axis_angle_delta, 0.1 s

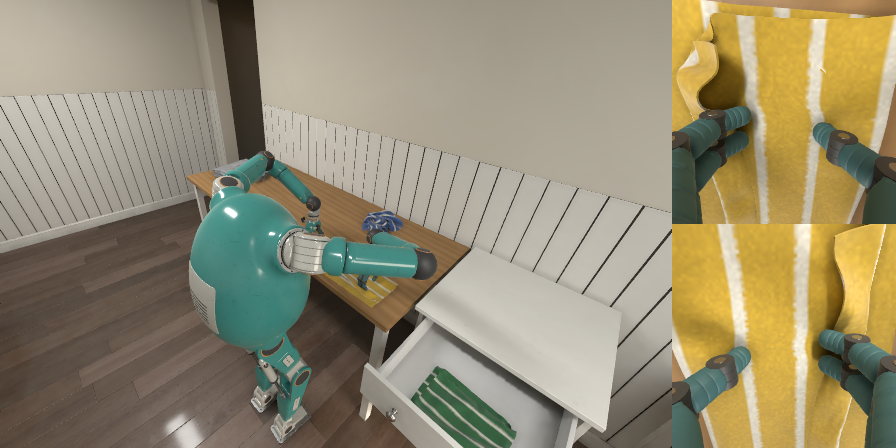R 393 -194 818, -1 -1 -100, -100 0 1, 55, tips 0 -36 145, 12 36 147, -12 36 146. L 397 179 817, -1 -1 -100, 100 0 -1, 51, tips 0 32 145, 12 -34 146, -12 -37 146. Base. Camera -383 -701 1666, 62 58 -52, 70 -71 5

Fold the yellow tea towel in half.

right position: -0.3 0.0 -0.1; rotation: -0.09 0.94 0.32 0.2; gripper: 6.9; thumb: 0.0 -0.9 0.0; index: 0.0 0.5 0.0; middle: 0.0 0.6 0.0
left position: -0.3 0.1 -0.2; rotation: -0.48 -0.77 0.42 0.2; gripper: 7.0; thumb: 0.0 1.1 0.0; index: 0.0 -1.2 0.1; middle: 0.0 -0.7 0.0
base: 0.0 0.0 0.0
